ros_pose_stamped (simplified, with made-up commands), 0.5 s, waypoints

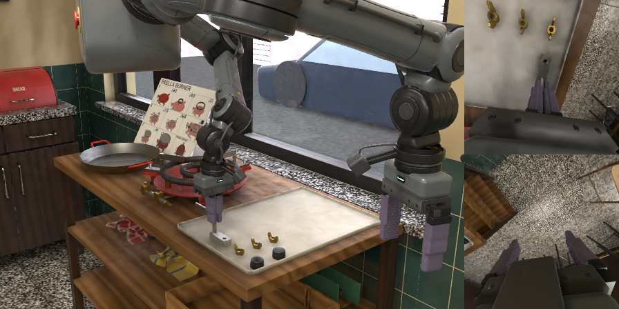R 336 -519 1117, 0 0 -100, 0 -100 0, 94. L 207 106 916, 0 0 -100, -94 -33 0, 6. Base. Camera -124 -1126 1484, 28 91 -30, 95 -30 -1
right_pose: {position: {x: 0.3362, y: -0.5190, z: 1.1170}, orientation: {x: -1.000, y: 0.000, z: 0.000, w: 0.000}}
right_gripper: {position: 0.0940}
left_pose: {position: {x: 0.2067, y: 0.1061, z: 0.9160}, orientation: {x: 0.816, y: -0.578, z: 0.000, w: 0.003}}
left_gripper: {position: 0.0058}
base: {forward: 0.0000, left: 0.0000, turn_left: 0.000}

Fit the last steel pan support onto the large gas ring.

right_pose: {position: {x: 0.3366, y: -0.5187, z: 1.1174}, orientation: {x: -1.000, y: 0.000, z: 0.000, w: 0.000}}
left_pose: {position: {x: 0.2102, y: 0.1298, z: 0.9664}, orientation: {x: 0.801, y: -0.598, z: 0.002, w: -0.001}}
left_gripper: {position: 0.0000}
